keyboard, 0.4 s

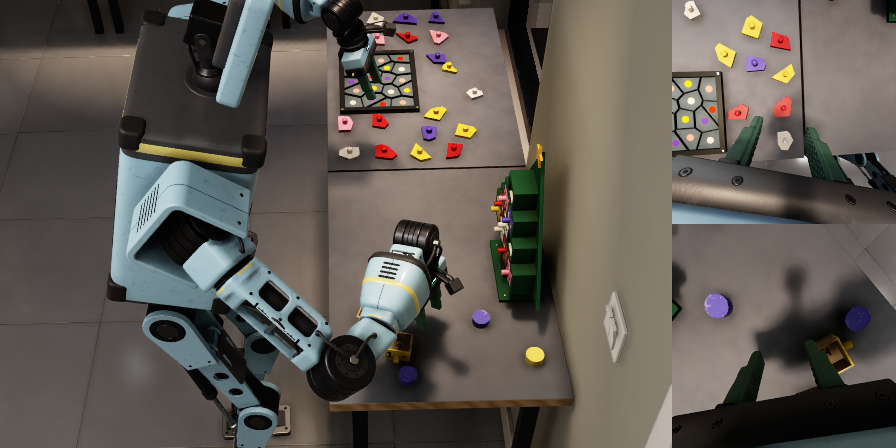R 145 1562 1176, 15 98 -9, -52 0 -86, 51. L 48 1437 1741, 33 94 -9, -25 0 -97, 51. Base. Camera 1639, -2 74 67, 100 3 0

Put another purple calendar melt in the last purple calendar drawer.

R> a36 f14 s80 i5 e10 j6
